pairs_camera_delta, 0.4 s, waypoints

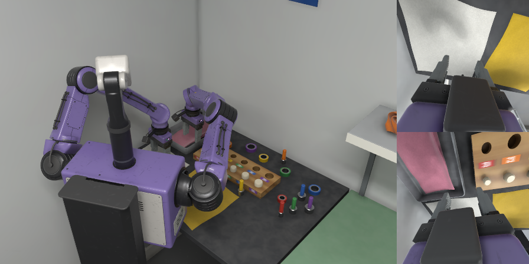R -29 16 1836, -4 79 61, 71 45 -54, 64. L -159 91 1730, -4 79 62, 71 46 -54, 64. Base. Camera 1159, -2 -82 -57

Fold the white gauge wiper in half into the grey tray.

R: position x=-119 y=+54 z=+8 rotation rx=-3.0 ry=+1.7 rz=-2.4 | L: position x=-119 y=+55 z=+7 rotation rx=-3.0 ry=+2.0 rz=-2.7 | base forward=+0 left=+0 turn_left=+0.0
